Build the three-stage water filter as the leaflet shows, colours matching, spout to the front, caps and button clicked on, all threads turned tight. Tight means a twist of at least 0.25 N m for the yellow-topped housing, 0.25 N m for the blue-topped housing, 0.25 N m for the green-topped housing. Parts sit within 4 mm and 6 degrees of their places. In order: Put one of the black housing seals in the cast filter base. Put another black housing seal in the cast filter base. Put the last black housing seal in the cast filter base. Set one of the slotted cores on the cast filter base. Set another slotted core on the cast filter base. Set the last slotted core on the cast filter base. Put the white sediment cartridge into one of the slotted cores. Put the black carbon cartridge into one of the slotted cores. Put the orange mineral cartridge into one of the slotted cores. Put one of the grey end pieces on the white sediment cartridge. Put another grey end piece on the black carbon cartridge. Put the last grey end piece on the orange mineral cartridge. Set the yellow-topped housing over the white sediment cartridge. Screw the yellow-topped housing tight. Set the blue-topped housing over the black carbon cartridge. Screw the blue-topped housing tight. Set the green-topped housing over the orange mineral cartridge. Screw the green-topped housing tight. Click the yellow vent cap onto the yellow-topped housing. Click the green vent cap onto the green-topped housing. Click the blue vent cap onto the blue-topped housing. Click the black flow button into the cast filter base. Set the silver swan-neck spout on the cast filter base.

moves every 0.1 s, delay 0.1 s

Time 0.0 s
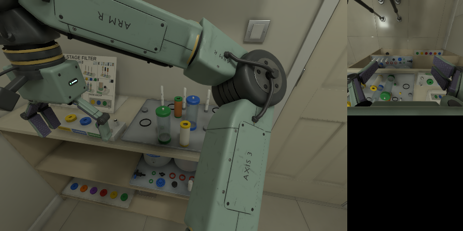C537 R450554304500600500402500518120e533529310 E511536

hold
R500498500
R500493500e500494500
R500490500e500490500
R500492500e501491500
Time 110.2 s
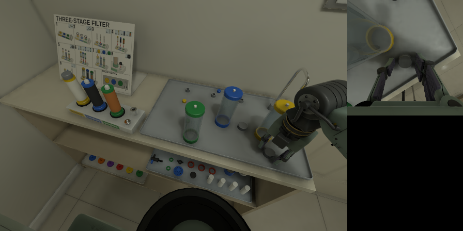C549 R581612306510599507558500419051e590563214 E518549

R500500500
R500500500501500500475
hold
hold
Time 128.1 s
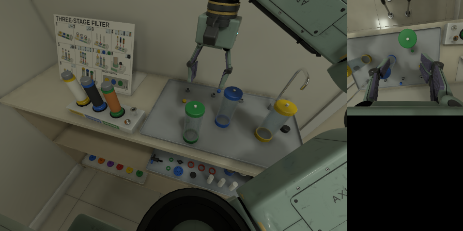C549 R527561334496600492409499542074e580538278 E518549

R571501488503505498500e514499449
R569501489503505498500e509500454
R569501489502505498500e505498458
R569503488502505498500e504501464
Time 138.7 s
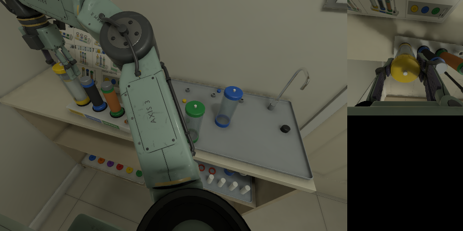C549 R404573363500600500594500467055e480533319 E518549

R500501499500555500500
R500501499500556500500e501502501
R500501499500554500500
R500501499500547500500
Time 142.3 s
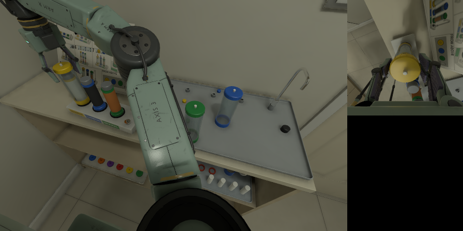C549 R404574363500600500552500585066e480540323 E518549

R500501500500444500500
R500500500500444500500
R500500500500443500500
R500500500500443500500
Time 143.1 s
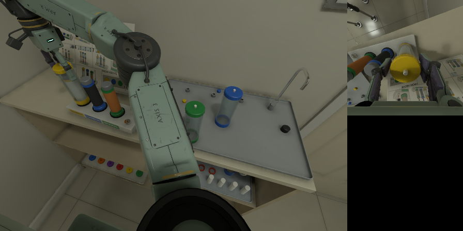C549 R404574363500600500414500550066e480543324 E518549

R500500500500443500500
R500500500500444500500
R500500500500445500500
R500500500500450500500
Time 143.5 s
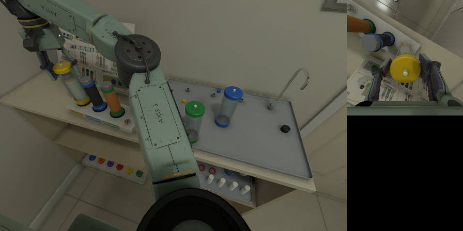C549 R404574363500600500403500474066e480544325 E518549

R500500500500459500500
R500500500500475500500
hold
hold
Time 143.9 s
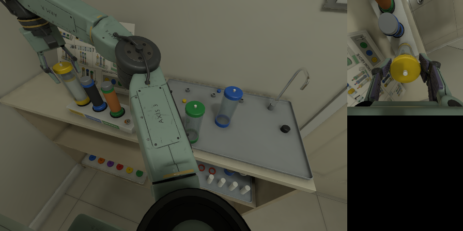C549 R404574363500600500433500426066e479545325 E518549

R500500500501500500481
hold
hold
hold
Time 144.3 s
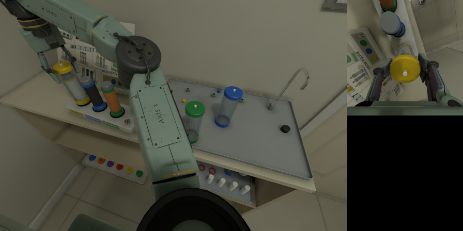C549 R404574363500600501435500424058e480545325 E518549

hold
hold
hold
hold
R500500500499512500500
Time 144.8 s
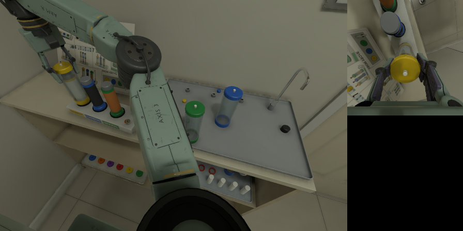C549 R404574363500600501435500424055e480545325 E518549

R500500500499525500500
R500500500500538500500
R500500500500545500500
R500500500500551500500
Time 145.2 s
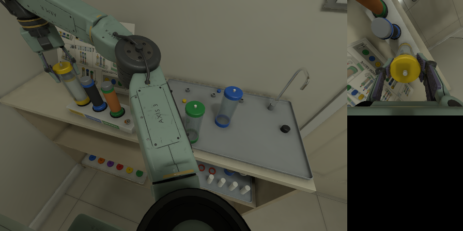C549 R404574362500600500415500448055e480545325 E518549

R500500500500554500500
R500500500500555500500
R500500500500556500500
R500500501500557500500
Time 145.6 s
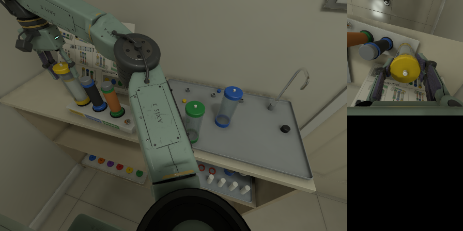C549 R404574362500600500402500518055e480544324 E518549

R501500501500556500500
R501500500500556500500
R501500500500555500500
R501500500500555500500
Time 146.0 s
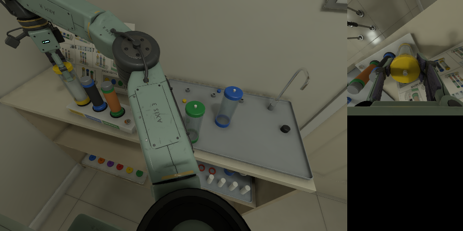C549 R404574363500600500444500583055e480542324 E518549

R501500500500556500500
R501500500500557500500
R501500500500555500500
R502501499500555500500
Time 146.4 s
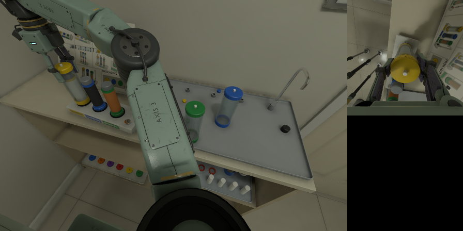C549 R403574363500600500520500598055e480541323 E518549

R502501499500556500500
R501501499500556500500
R501501499500555500500
R501501499500556500500
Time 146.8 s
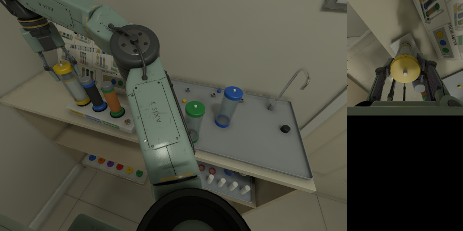C549 R403574363500600500583500556055e481539323 E518549

R501501499500555500500
R501501498499556500500
R501501498499556500500
R500501498500555500500
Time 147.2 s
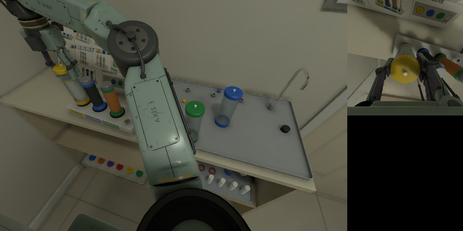C549 R404575363500600500599500490055e481537322 E518549

R500501498500556500500
R500501498500557500500
R500501499500554500500
R500501499500547500500
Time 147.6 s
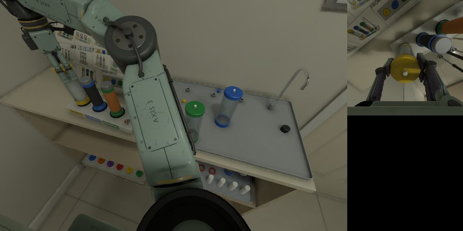C549 R404575363500600500554500416055e481535321 E518549

R500501499500539500500
R499500499500528500500
R499500499500518500500
R499500499500509500500
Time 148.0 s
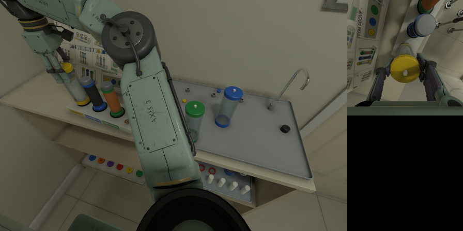C549 R404575363500600500501500400055e481533320 E518549

hold
hold
R500500499500500500511
hold
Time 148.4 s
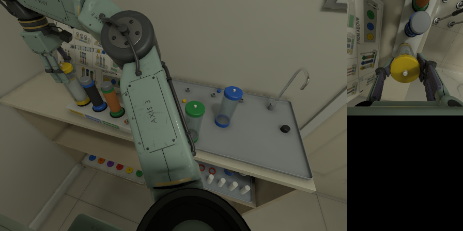C549 R404575363500600500493500400055e481533319 E518549

hold
hold
R500500501500498500500
R500500501500486500500
